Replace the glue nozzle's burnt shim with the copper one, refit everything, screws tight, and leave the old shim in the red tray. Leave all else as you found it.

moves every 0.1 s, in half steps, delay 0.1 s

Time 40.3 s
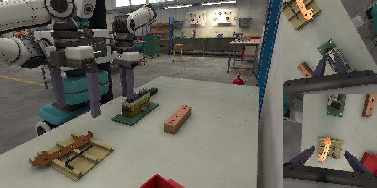C519 R457554368500600500586501449128e383499358 L491564424501600498444503583032e513483499

L546498591e538490584
L545504603e532492587
L548498592
L539502592
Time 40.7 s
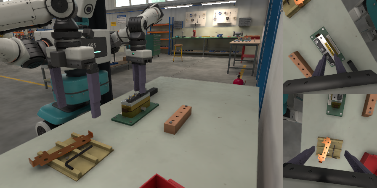C519 R457554368500600500586500449128e383499358 L501564443500600498445502583030e521482518

L525502559
L498504537
hold
hold
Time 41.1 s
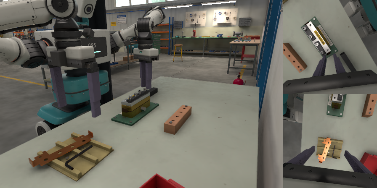C519 R456554368500600500586500449128e383499358 L505564453500600499445501584030e522482525

hold
hold
L513500473500488500500
L521500445500480500500
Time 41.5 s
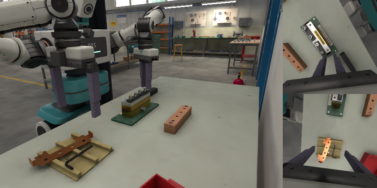C519 R456554368500600500586500449128e383499358 L506564452500600500444500583030e522483523

L498500429500486500500
L467500425e475498423
L454500420e466496419
L458498411
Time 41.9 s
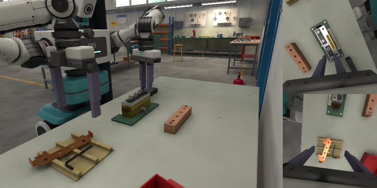C519 R456553368500600500586500449128e383499358 L503564437499600501437498578030e517483506

L453502419
L454500418
L451500415
L457498414
